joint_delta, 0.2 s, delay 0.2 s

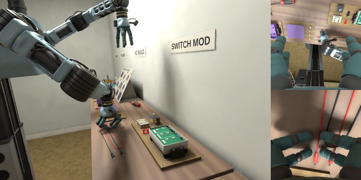R joints 45 30 -84 97 49 -78 -122, 373 -78 -4, 0 0 -100, -98 -20 0, 13, tips 19 -15 109, 19 15 109, -19 15 109, -19 -15 109. L joints 119 2 -102 55 -60 98 -38, 519 -4 437, 0 0 -100, 0 -100 0, 112, tips 19 66 131, 19 -66 131, -19 -66 131, -19 66 131. Torso joints 826. Base. Camera 235 -852 361, 35 91 -21, 92 -37 -7

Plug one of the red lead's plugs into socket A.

R498498499494498504498499t500500500i500500500m500500500r500500500 L499498500496500501498500
